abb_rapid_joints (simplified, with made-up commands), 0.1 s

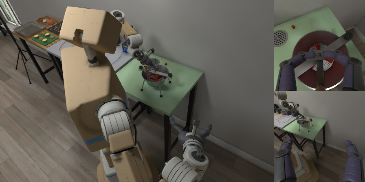R joints -4 57 54 133 -84 34 173, 301 -302 387, 44 80 -41, 84 -53 -12, 126, tips 0 -74 146, 0 74 147. L joints 97 51 -115 134 -72 -48 -91, 408 327 185, 61 10 -79, 16 -99 0, 16, tips 0 17 129, 0 -16 130. Torso joints 617. Base. Camera 16 -693 1046, 16 69 -70, 94 -32 -10
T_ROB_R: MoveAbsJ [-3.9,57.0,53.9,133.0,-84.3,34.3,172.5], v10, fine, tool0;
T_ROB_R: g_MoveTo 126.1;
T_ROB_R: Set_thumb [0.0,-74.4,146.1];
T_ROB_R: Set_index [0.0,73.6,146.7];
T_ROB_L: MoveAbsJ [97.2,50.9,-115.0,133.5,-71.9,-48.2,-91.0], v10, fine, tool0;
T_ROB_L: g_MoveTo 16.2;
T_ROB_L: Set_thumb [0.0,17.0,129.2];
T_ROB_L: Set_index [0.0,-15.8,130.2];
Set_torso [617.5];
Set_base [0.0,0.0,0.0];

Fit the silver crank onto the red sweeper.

T_ROB_L: MoveAbsJ [96.9,50.5,-115.2,133.4,-72.0,-48.8,-90.7], v20, fine, tool0;
T_ROB_L: g_MoveTo 1.3;
T_ROB_L: Set_thumb [0.0,-0.1,118.4];
T_ROB_L: Set_index [0.0,10.6,112.1];
